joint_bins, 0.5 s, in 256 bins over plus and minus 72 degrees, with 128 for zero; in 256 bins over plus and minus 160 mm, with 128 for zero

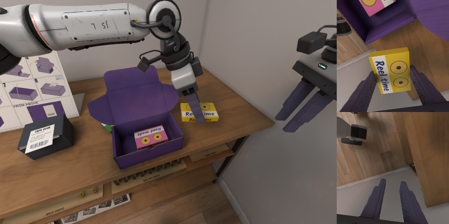R joints 108 57 -84 106 -74 107 -39, 418 -281 162, 0 0 -100, 100 0 0, 30. L joints 109 20 -94 90 -67 68 -14, 467 -54 141, 5 -41 -91, 99 11 1, 69. Torso joints 282. Base. Head 6 43. Camera 153 8 417, 73 7 -68, 10 -99 0

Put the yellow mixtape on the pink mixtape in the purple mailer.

128 128 128 128 128 128 128 60 128 128 128 128 128 128 128 118 128 97 124 154 128 128
